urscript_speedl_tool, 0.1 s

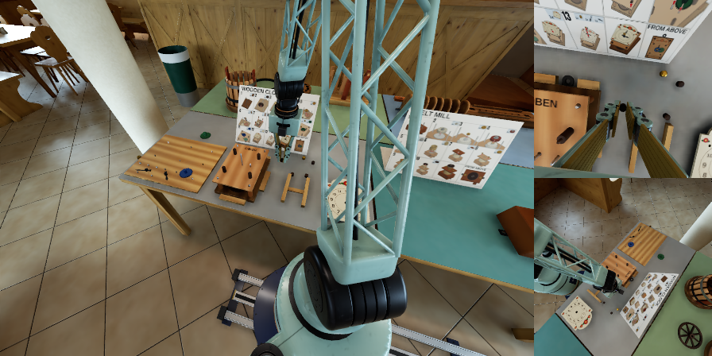R 74 605 631, 1 100 1, 96 0 -28, 15. Base. Head -30 50. Camera 671, 0 77 64, 100 0 0

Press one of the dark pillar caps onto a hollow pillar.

speedl(in_tool([0.001, -0.129, -0.189, 0.00, 0.00, 0.00]), a=5)
rq_move(243)
set_base([0.000, 0.000, 0.00])
set_head([0.00, 0.00])
